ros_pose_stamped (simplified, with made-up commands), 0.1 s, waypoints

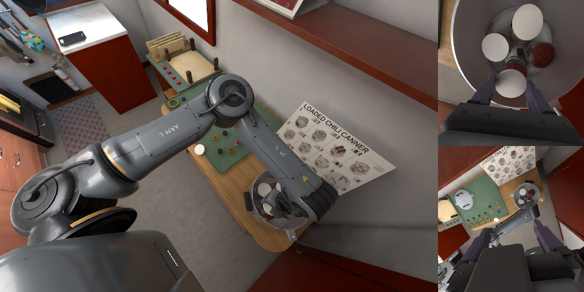R 450 -13 747, 16 11 -98, -31 -94 -15, 94. L 394 -63 157, 0 0 -100, 14 -99 -1, 63. Base. Head 47 63. Camera 203 46 789, 31 33 -89, 73 -68 0
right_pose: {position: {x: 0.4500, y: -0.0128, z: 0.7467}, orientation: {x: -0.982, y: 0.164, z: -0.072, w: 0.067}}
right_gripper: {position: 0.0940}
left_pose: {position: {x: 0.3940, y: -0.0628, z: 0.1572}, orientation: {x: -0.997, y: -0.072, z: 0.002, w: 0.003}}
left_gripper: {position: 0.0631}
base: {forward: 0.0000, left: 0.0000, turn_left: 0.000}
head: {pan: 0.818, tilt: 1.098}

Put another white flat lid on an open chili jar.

right_pose: {position: {x: 0.4496, y: -0.0122, z: 0.7459}, orientation: {x: -0.982, y: 0.160, z: -0.072, w: 0.068}}
left_pose: {position: {x: 0.3916, y: -0.0770, z: 0.1267}, orientation: {x: -0.997, y: -0.072, z: -0.001, w: 0.001}}
left_gripper: {position: 0.0534}
base: {forward: 0.0001, left: 0.0002, turn_left: 0.000}
head: {pan: 0.808, tilt: 1.099}
